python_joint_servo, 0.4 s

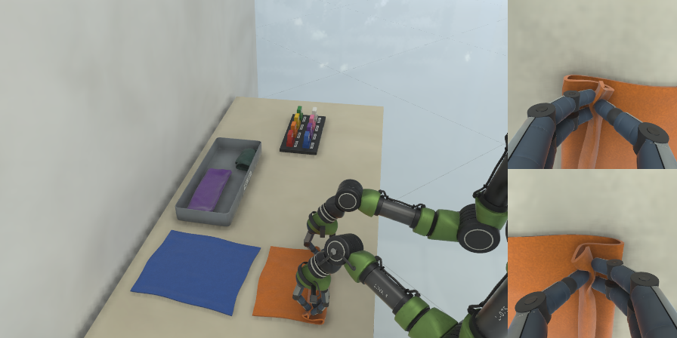R joints -4 3 99 10 -63 165, 552 -174 38, 0 0 -100, -95 -30 0, 1, tips 0 -12 145, 12 7 147, -12 4 147. L joints -29 5 97 -27 -71 -137, 512 38 38, 0 0 -100, 98 22 0, 0, tips 0 11 145, 12 -5 146, -12 -5 147. Torso joints 658. Base. Camera 268 891 1080, 35 -75 -55, -92 -40 -4
right.servo_j([-0.065, 0.061, 1.719, 0.174, -1.102, 2.873])
right.gripper.move(0.001)
right.move_thumb(0.000, -0.012, 0.145)
right.move_index(0.012, 0.007, 0.147)
right.move_middle(-0.012, 0.004, 0.147)
left.servo_j([-0.502, 0.081, 1.693, -0.468, -1.242, -2.391])
left.gripper.move(0.000)
left.move_thumb(0.000, 0.011, 0.145)
left.move_index(0.012, -0.005, 0.146)
left.move_middle(-0.012, -0.005, 0.147)
torso.move(0.658)
base.move(0.000, 0.000, 0.000)

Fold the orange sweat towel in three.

right.servo_j([-0.065, 0.060, 1.719, 0.174, -1.100, 2.872])
right.gripper.move(0.037)
right.move_thumb(0.000, -0.027, 0.145)
right.move_index(0.012, 0.027, 0.147)
right.move_middle(-0.012, 0.027, 0.146)
left.gripper.move(0.037)
left.move_thumb(0.000, 0.028, 0.145)
left.move_index(0.012, -0.027, 0.146)
left.move_middle(-0.012, -0.026, 0.147)
